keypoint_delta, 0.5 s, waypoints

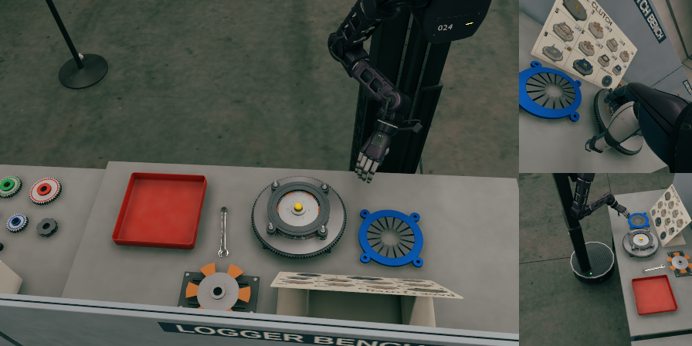R 243 1175 830, -10 98 -17, -54 -20 -82, 70, tips 13 -2 104, 18 80 105, 3 81 105, -10 81 102, -23 81 89. Base. Camera 2170, -6 81 58, 100 7 0

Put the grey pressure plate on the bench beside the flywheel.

R377532470470502440428462503t500499500i500500499m500500500r500500500l500500500 B500500500
